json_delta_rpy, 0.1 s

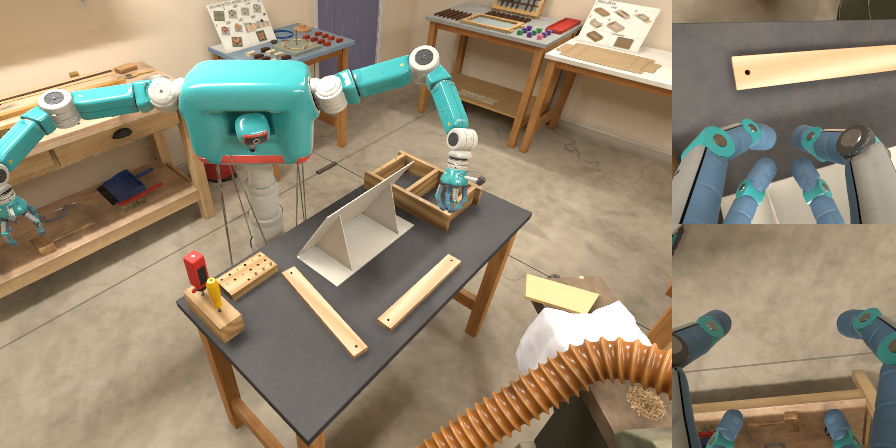R 394 -681 154, -2 -1 -100, -12 -99 1, 92, tips 0 -53 124, 53 0 123, 0 52 123, -53 0 123. L 351 649 206, 38 -10 -92, 92 -4 39, 20, tips 0 17 123, 17 0 123, 0 -17 123, -16 0 123. Base. Camera 1399 273 1033, -76 1 -65, 1 100 1

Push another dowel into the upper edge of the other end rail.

{"left": {"position": {"x": 24.1, "y": -13.8, "z": 9.0}, "rotation": {"roll": -0.7, "pitch": -2.9, "yaw": 0.2}}}
